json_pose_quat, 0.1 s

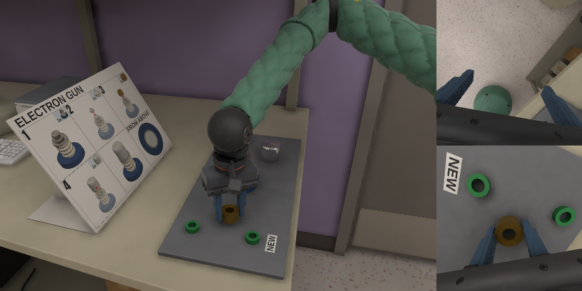R 567 -402 38, 0 0 -100, 98 21 0, 41. L 903 -25 314, 0 0 -100, 0 -100 0, 110. Camera 647 201 557, -8 -87 -49, -99 10 -2
{"right": {"position": [0.567, -0.402, 0.038], "rotation": [0.001, -0.629, -0.777, -0.001], "gripper": 0.041}, "left": {"position": [0.903, -0.025, 0.314], "rotation": [0.001, -1.000, 0.000, 0.001], "gripper": 0.110}}

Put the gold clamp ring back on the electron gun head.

{"right": {"position": [0.567, -0.402, 0.062], "rotation": [0.001, -0.522, -0.853, -0.002], "gripper": 0.031}, "left": {"position": [0.903, -0.024, 0.314], "rotation": [0.001, -1.000, 0.000, 0.000]}}
